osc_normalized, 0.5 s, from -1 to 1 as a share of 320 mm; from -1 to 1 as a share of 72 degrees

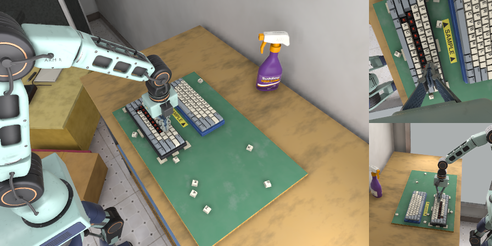R 457 48 1031, 2 14 -99, 100 -1 2, 0. Base. Camera 243 -511 1754, 30 56 -77, 83 -55 -8

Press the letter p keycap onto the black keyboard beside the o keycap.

[0.001, 0.000, -0.006, 0.002, 0.004, 0.000, 1.00, 0.000, 0.000, 0.000]
